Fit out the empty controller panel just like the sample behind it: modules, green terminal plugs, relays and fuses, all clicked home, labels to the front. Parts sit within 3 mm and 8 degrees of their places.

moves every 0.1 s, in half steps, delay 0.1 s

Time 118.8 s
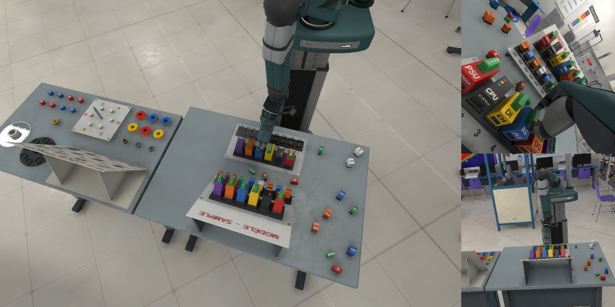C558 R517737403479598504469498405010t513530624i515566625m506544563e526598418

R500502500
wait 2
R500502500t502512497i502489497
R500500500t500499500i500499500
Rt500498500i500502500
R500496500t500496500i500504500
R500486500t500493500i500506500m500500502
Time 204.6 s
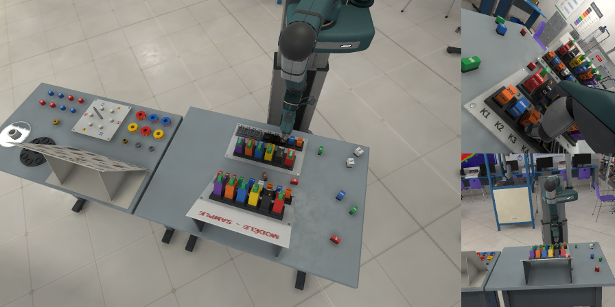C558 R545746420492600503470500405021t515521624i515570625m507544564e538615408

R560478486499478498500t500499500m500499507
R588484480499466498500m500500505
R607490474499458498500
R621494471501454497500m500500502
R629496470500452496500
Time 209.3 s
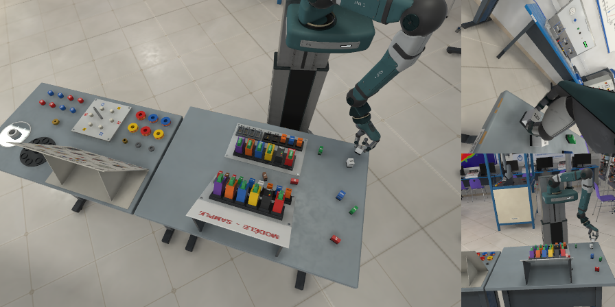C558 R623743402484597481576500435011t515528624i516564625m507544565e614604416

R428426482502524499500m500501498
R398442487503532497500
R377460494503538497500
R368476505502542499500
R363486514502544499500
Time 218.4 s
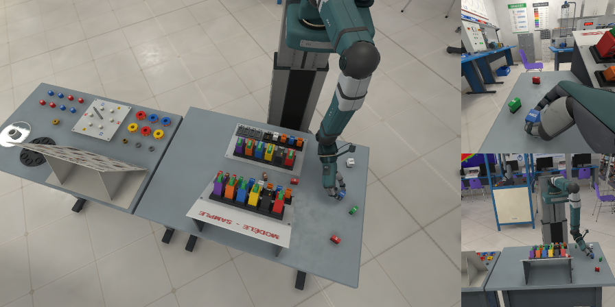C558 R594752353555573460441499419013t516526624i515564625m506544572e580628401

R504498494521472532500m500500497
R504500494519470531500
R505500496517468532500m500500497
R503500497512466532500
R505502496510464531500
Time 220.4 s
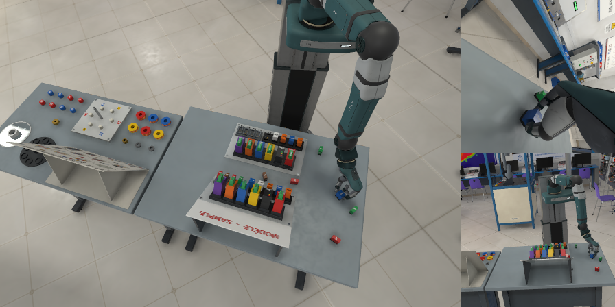C558 R595753353471593478560500420013t515526624i516564626m507544566e587616402

hold
hold
R495490504t500508499i500492498
R492474510501504497500t501514497i502486496
R484456518502508495500t502521493i503479492m500501499
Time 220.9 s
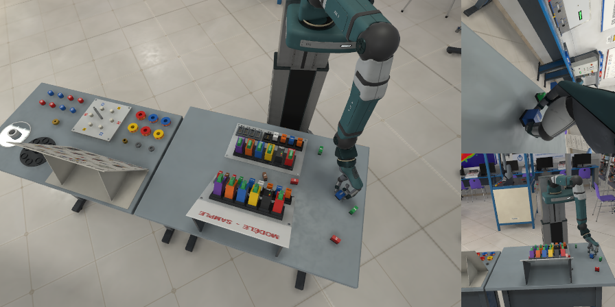C558 R594752354468591474564501423013t515526624i516564626m507544566e587616402

R476446529507516492500t502521493m500501498
R467444539518532481500t502522493i503478492m500501498
R461448549525548473500
R456458553530558469500m500500499
R453466556532562468500
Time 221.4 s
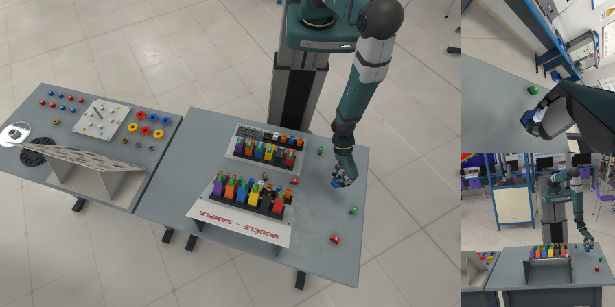C558 R588740363476597490546502411012t515527624i515563625m507545564e582600405

R453474556531566471500
R451480557529568472500
R449484558528570474500
R449486556527570477500
R449490556526570479500
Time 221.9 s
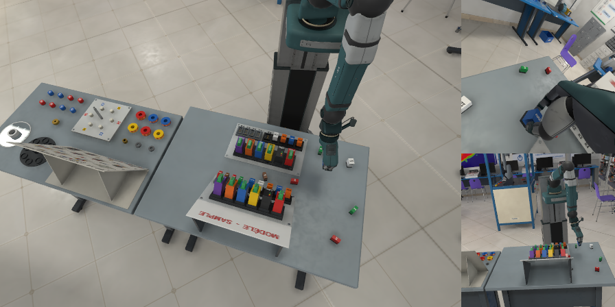C558 R578733379508597522491522403012t515527624i515563625m507545563e572588409

R449492556525570482500
R450494554525572482500
R450496554524572485500
R450498554523572487500
R452498555523572487500
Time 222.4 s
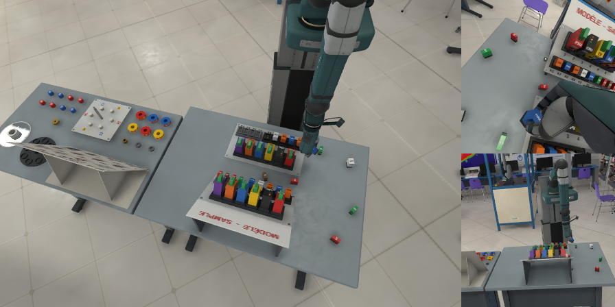C558 R567731394541587526441547434012t515527624i515563625m507545563e561584412

R451498553524572489500
R452498550523572492500
R454500549524574494500
R458500548524574494500
R459502545524572496500
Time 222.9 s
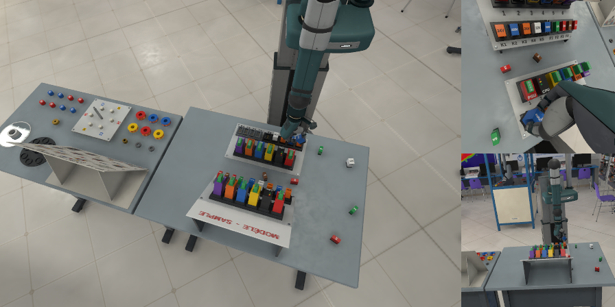C558 R555730407561579508421561494012t515527624i515563625m507545563e548583415

R461502544525572497500
R464502541528572498500
R466502537529572500500
R467504533529572502500
R468506530530570504500
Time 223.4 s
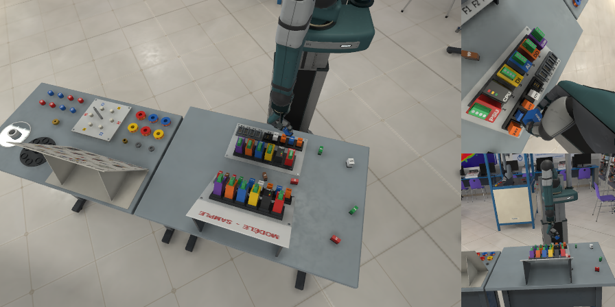C558 R544730418560579485441556558012t515527624i515563625m507545563e536584420

R469508527533568505500
R470510525536568506500
R470514520539566509500
R470518516542564510500
R474522510540556510500
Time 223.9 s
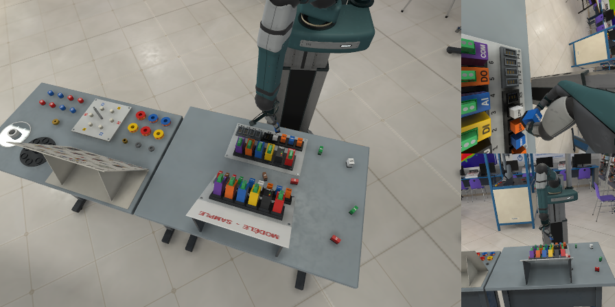C558 R533733426541589478494526596012t515527624i515563625m507545563e525592422

R479526503538548511500
R484532499531534510500
R489536496521524508500
R493534499511512504500
R497528499
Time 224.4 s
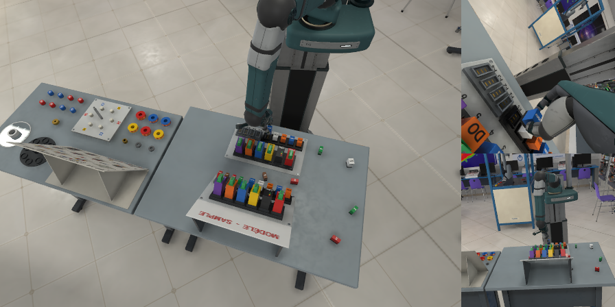C558 R528741427528596491526501597012t515527624i515563625m507545563e522603419

R500518500
R499510498
hold
hold
R500500500
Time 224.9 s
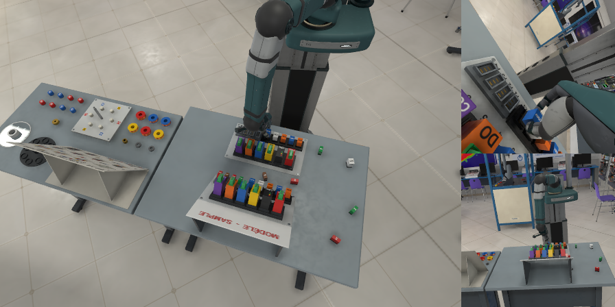C558 R527745426527596492527500596012t515527624i515563625m507545563e521608419

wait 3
R497502503498498496500
R496504506497494493500
R497504503
R498506501
R500508500
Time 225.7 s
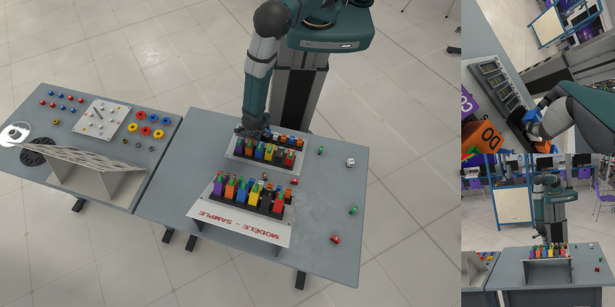C558 R527746427531595491525501597012t515527624i515563625m507545563e520609419

R500508500
hold
hold
hold
R502510499t505530489i505472488
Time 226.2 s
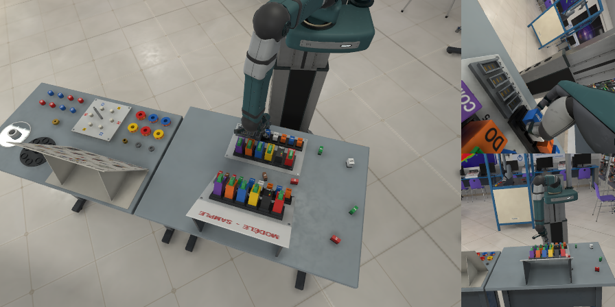C558 R527747427531595491525501597012t514527624i515563625m507545563e520610419

R504518498500498500500t505531488i506470487m500500499
R505522498t505531488
R504524498
R502522499
hold
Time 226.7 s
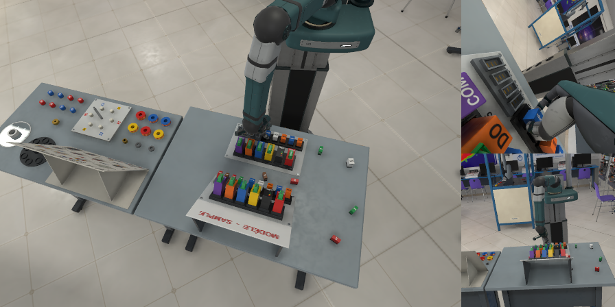C558 R527749427531595492524501597011t515528624i515563625m507545562e520612418

R501506502
R501500502
R500500500
hold
hold
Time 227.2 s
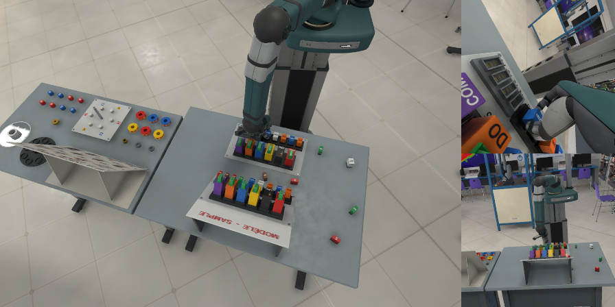C558 R527749427531595492524501597011t515528624i515563625m507545562e520612418

R498500501t501516496i503484495
R498498501t499500500i500499500
Rt500498500i500502500
R500494500t500496500i499504500
R501484502t500491499i500510499m500500502
R503474501498498501500t500491500i500511500m500499507
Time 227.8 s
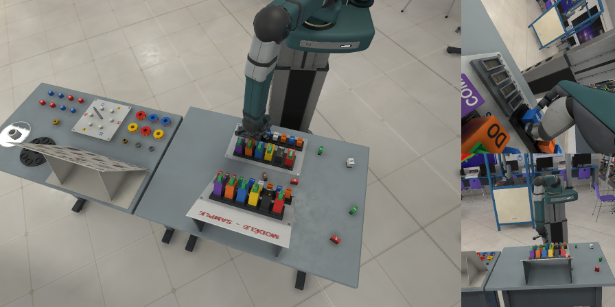C558 R527748427531595492524501597017t515524624i515567626m507545562e520611419

R508466499487488499500t500495500i500507500m500498508
R516464497475476498500i500502500m500499507
R525466493463462497500t500501500m500500505
R533472491457450497500
R541480488456442500500
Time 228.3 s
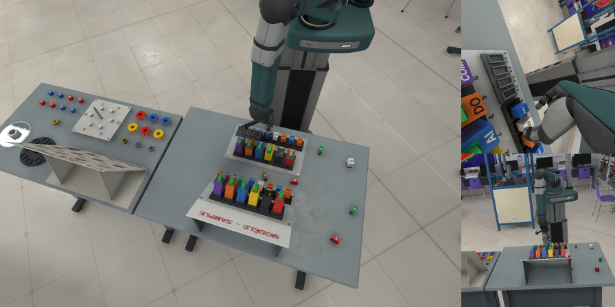C558 R532739425535591479503521598026t515518624i515575625m507543573e523599420

R544486486457438502500m499500501
R547490483458434504500
R547494483460432505500m500500501
R549496482463432506500
R549498482464430508500
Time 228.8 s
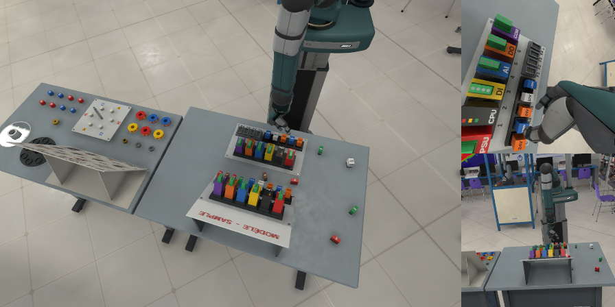C558 R545736421549582471451553568026t515518624i515576625m506543574e534589418

R548498480465430509500
R548498480468430512500
R550500479469430514500
R552502479469432514500
R554504478468432517500
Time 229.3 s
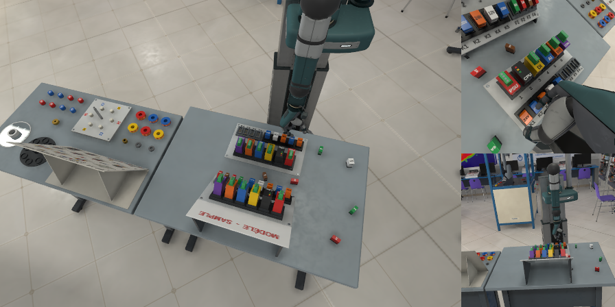C558 R558736416557580482419559506026t515518624i515576625m506543574e546590412

R556506479469430519500
R556508479468432521500
R555508481468432521500
R555512481467434524500
R553516482465436525500
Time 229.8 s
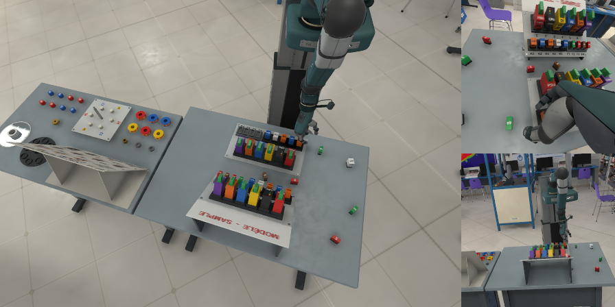C558 R572737411549587493427536441026t515518624i515576625m506543574e560598405

R548520485467442524500
R541524488471450522500
R531528490476462520500
R524532494481472515500
R518532496488484508500
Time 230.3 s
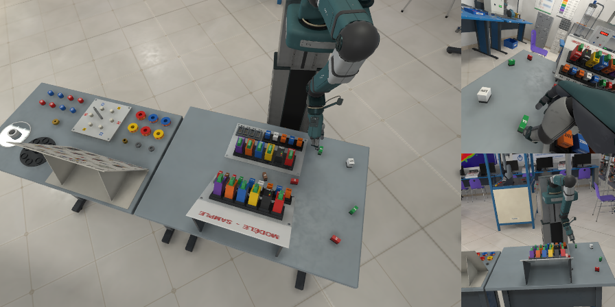C558 R581743408534593489459504409026t515518624i515576625m506543574e573614401

R512526497496492502500
R505518498
R502510499
R500504500
hold
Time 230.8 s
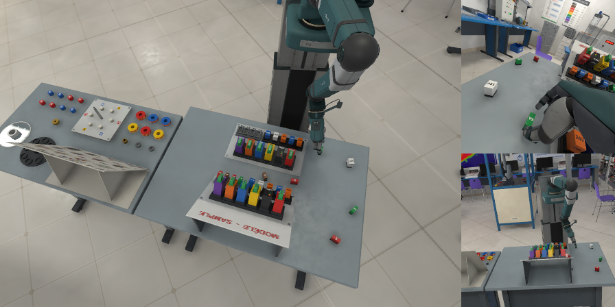C558 R583749407532594487464500407026t515518624i515576625m506543574e576622401

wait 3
R500508500t500504500i500495500
R500514500
R500518500t500504500i500495500
R501516497t500503500i500495500
R502510499t500503500i500495500
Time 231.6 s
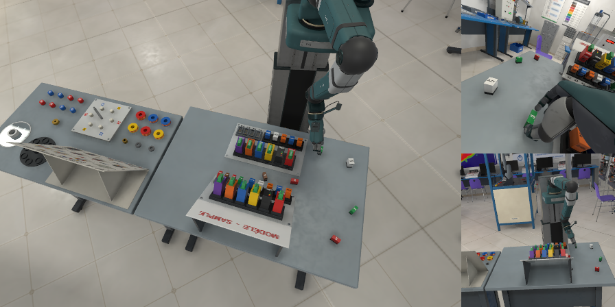C558 R583752407532594488464500407020t515522624i515570625m506543574e576625400

R500506500t500503500i500495500
Rt500503500i500495500
Rt500501500i500498500
R500502500t500504499i501495498m500500498
R500504500500498500500m500500497
R502504499502488510500t500506499i500494499m500500497
